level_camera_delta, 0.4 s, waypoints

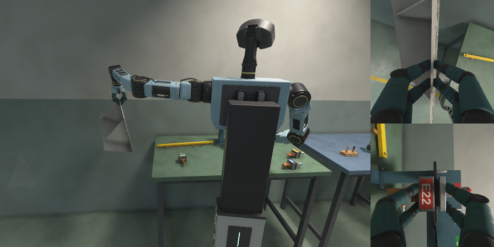R 397 507 1462, -52 -1 85, 1 -100 0, 35, tips 19 -26 130, 19 25 131, -19 25 131, -19 -26 131. L -430 289 1310, -7 93 37, 92 -8 38, 0, tips 19 8 129, 19 -5 130, -19 -6 130, -19 7 130. Base. Camera 697, 1 31 95, 100 -3 0

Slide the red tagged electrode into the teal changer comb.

R498497521500500500485t500531486i500454472m500454472r500546472 L500499499501500500500t500484491i500523486m500524486r500468476 B500500500
